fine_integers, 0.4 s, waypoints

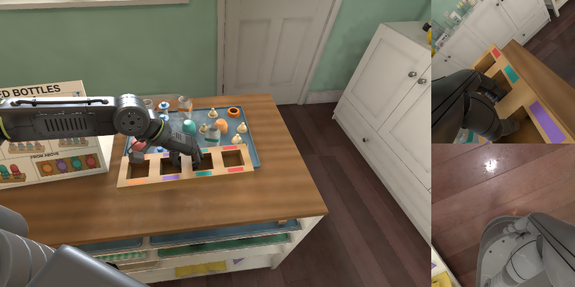R 181 -242 402, 47 68 -56, -40 -40 -83, 81, tips 13 -10 103, 18 89 104, 3 90 105, -11 90 102, -24 88 86. L 404 225 907, 0 0 -100, -49 87 0, 21, tips 14 -21 104, 21 -56 106, 6 -55 105, -8 -36 47, -18 -35 43. Base. Head 22 48. Camera 125 30 1365, 62 25 -74, 38 -93 0
18081,-24191,40204,-20416,7518,-2857,8060,1259,-1040,10328,1773,8903,10426,333,8965,10527,-1052,8993,10217,-2366,8786,8575,40411,22496,90686,-7974,30384,-1,2150,1436,-2148,10448,2058,-5574,10569,640,-5541,10542,-811,-3605,4704,-1837,-3470,4267,0,0,0,3857,8376

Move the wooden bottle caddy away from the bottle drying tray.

18068,-24178,40212,-20406,7514,-2859,8060,1252,-1034,10329,1776,8898,10428,330,8961,10529,-1056,8989,10218,-2368,8783,8577,39070,22029,82558,-7936,30402,-24,677,1737,-5543,8937,1802,-3907,10014,424,-3814,9704,-822,-3580,4693,-1815,-3471,4260,7,-5,1,3878,8378
